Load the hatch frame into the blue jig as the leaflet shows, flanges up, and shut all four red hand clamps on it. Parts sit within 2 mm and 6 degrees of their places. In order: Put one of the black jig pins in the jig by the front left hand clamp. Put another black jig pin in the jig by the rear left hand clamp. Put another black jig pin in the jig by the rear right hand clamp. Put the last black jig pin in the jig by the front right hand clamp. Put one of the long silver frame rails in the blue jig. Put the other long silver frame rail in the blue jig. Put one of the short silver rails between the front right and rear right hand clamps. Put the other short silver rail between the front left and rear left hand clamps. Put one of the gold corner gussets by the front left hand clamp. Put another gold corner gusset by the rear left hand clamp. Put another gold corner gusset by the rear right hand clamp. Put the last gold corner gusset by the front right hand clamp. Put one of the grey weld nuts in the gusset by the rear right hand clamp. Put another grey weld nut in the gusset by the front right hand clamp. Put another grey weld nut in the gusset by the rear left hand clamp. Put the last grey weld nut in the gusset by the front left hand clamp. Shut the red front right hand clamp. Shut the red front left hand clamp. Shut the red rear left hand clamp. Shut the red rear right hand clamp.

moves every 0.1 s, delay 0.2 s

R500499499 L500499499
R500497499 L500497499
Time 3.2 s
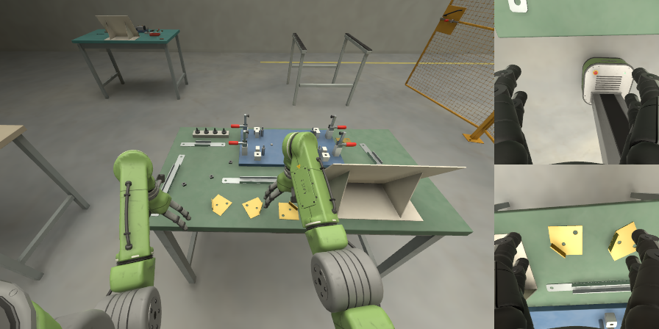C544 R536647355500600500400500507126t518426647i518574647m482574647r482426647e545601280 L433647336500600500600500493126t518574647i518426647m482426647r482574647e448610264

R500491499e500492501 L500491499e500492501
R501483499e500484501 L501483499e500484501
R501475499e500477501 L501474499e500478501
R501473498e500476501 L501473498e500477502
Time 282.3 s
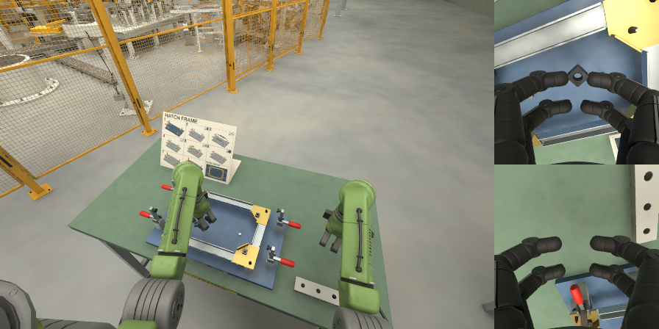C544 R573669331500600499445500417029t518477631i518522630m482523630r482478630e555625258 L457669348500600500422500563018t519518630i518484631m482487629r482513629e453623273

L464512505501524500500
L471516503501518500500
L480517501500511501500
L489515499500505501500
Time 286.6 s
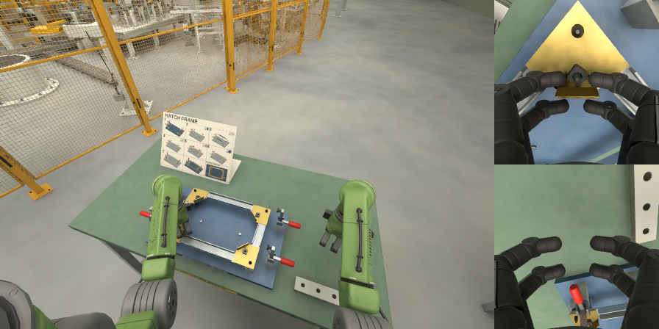C544 R573669331500600500445500417029t518477631i518522630m482523630r482478630e555625259 L437685350500600500458500591025t519521630i518479630m482482630r482518630e448631275

Lt500503500
Li500501500
Lt500500501
hold
Lt500499500
Lt500498500i500501500
L499499499502496496500
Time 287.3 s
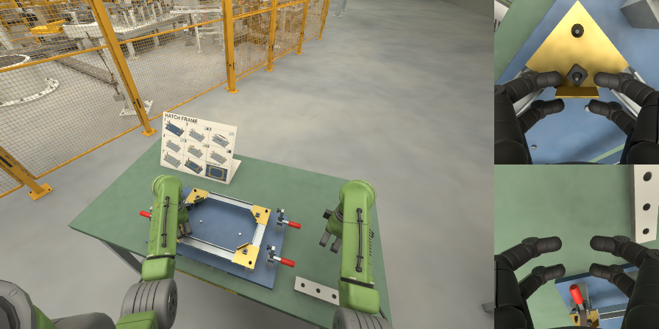C544 R573669331500600500445500417029t518477631i518522630m482523630r482478630e555625259 L437684350500600500458500591033t519525631i518476630m482478630r482522630e448631275

L497498500504492493500
L497498500505491491500t500499500
L498498500505492491500
L499498499505492491500
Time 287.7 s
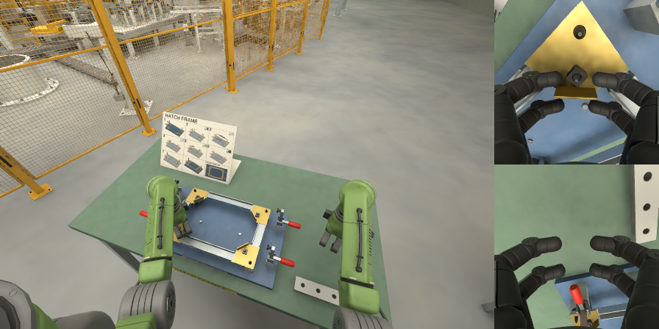C544 R573669331500600500445500417029t518477631i518522630m482523630r482478630e555625259 L437684351506600503452500588030t519523631i518477630m482478630r482522630e447631273

L499498499505493492500
L500499499504496495500
hold
hold
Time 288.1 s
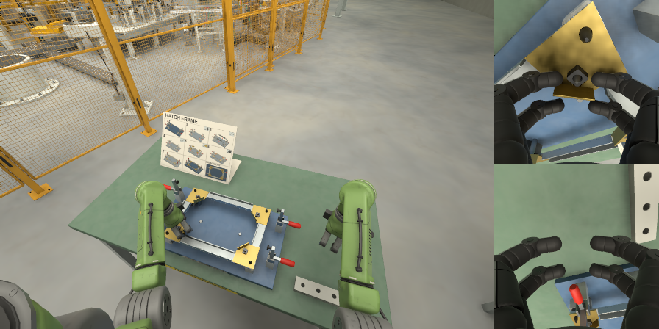C544 R573669331500600500445500417029t518477631i518522630m482523630r482478630e556625259 L437683351517598511443500582029t519523630i518477630m482478630r482522630e446632270

Li500500501
hold
Lt500495500i500505500m500505500r500496500
hold
Li500505500m500505500r500496500
Lt500497500i500504500m500504500r500496500
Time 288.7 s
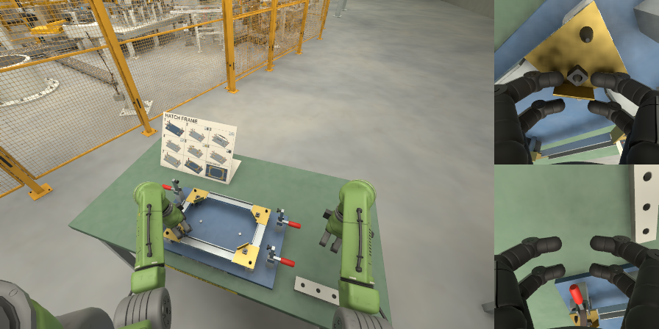C544 R573669331500600500445500417029t518477631i518522630m482523630r482478630e555625259 L437683351517598512443500582024t519520630i518480630m482480630r482521630e445632270

Lt500502500i500500501m500501500r500499500
Lt500501499i500502499m500502499r500498499
L500500499500502500500
L500500498500506500500t500498499i500504499m500503499r500497499
L500500498500510500500t500498500
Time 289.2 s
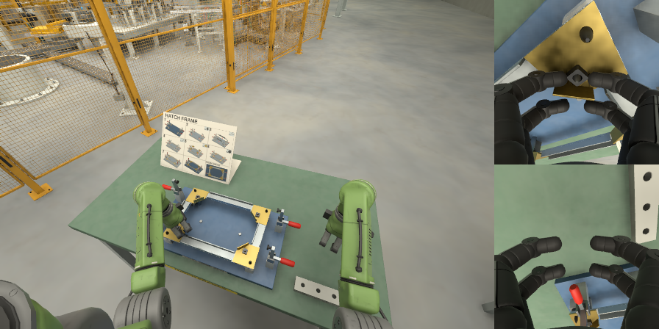C544 R573669331500600500445500417029t518477631i518522630m482523630r482478630e555625259 L437683351517598512443500582020t519519630i518482630m482484630r482517630e445632270

L500499498500511500500t500498500
L500499498500509500500
L500500499m500501500
hold
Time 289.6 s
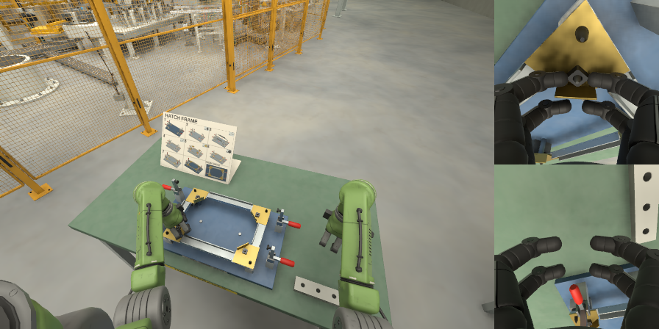C544 R573669331500600500445500417029t518477631i518522630m482523630r482478630e555625259 L437684351518598510451500587019t519518630i518483630m482487629r482514629e445632271

hold
Li500502500
Lt500501500i500501500
Li500499500m500498500r500501500
Lt500502500i500498500m500497500r500502500
Lt500503500i500497500m500496500r500503500
Lt500504500i500497500m500496500r500504500
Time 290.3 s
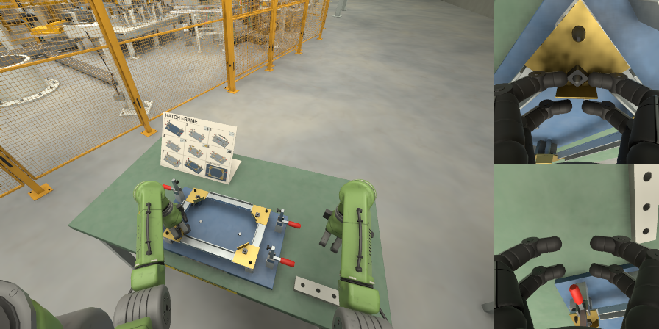C544 R573669331500600500445500417029t518477631i518522630m482523630r482478630e555625259 L437683351518598509456500590020t519519630i518483630m482487629r482514629e445632271

Lt500505501i500495500m500496500r500504500
Lt500504501i500495501
Lt500504501
Li500497501
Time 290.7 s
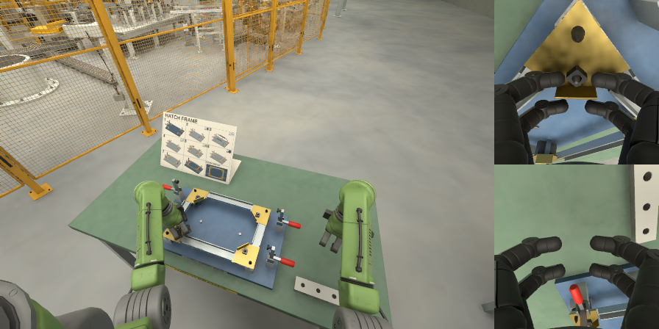C544 R573669331500600500445500417029t518477631i518522630m482523630r482478630e556625259 L437684351518598509456500590026t519522630i518480630m482483629r482518629e445632271

hold
Lt500501500
hold
Lt500499500i500499501
hold
R504499498500498500500 L500496499499500501500
R512498498500493500500 L501489499498500504500t500499500
R523497498500485500500 L499480497498500506500t500498500i500501500m500498500r500501500
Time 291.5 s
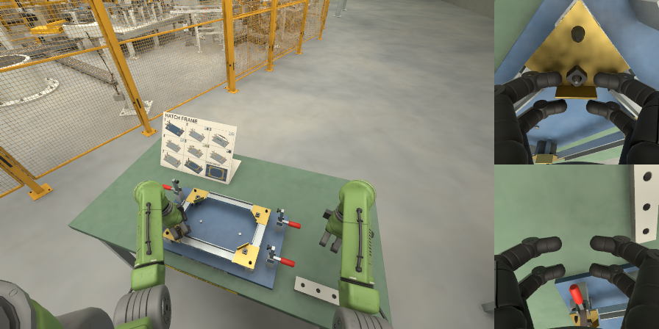C544 R573669331500600500445500417029t518477631i518522630m482523630r482478630e555625259 L437683351518598509456500590032t519525630i518477630m482481629r482520629e445632271

R532497497500476500500 L494472491497500506500m500497501r500502501
R535496496501471500500 L487467483497501506500t500499501m500497501r500502501
R533496495501473500500 L478466473497502507500r500502501
R526497496500480500500 L472470467496502507500
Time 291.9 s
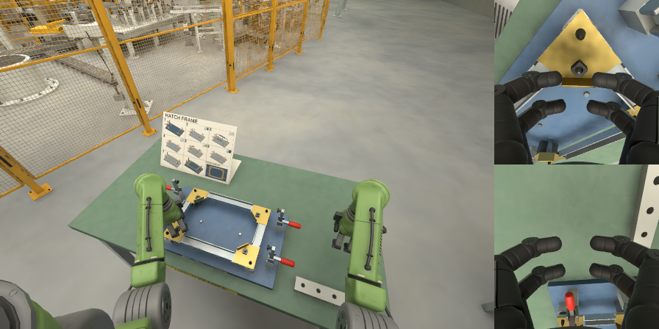C544 R582668331500600499462499407029t518477631i518522630m482523630r482478630e558625260 L436677349512599506456500590030t519523630i518477631m482480630r482520629e446629271

R519497497500488499500 L470477467496502506500
R511498498500493499500e503502503 L473484472497502505500e499486487
L476489478498501503500
L481493483
